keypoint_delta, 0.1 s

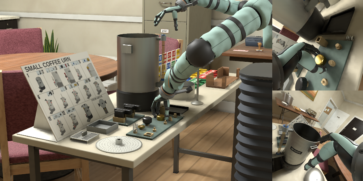R 142 185 2016, -20 93 -29, -96 -25 -13, 81, tips 13 -10 103, 18 89 104, 3 90 105. L 103 526 1681, 0 100 -1, 57 -1 -82, 48, tips 13 -9 104, 20 -69 105, 5 -70 105. Base. Camera 548, 0 24 97, 100 0 0

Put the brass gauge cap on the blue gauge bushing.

R500500500t500500500i500500500 L500500500497500506504500495t500496500i500504500m500504500 B500500500
